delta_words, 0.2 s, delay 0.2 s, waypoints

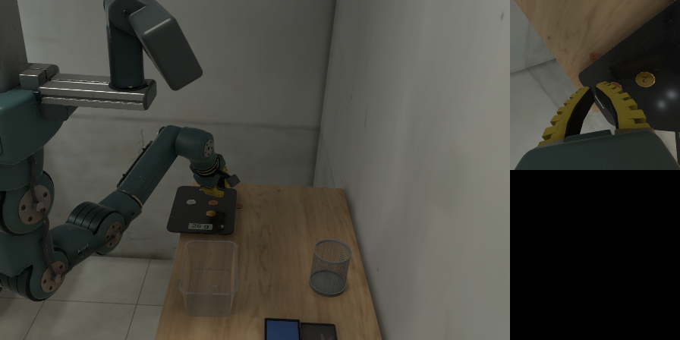R -56 717 1170, 23 82 52, -33 57 -75, 4. Base. Camera 775, 3 49 87, 100 -5 0

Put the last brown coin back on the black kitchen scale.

R right 51 down 12 away 18 ccw 17 close 4 B500500500
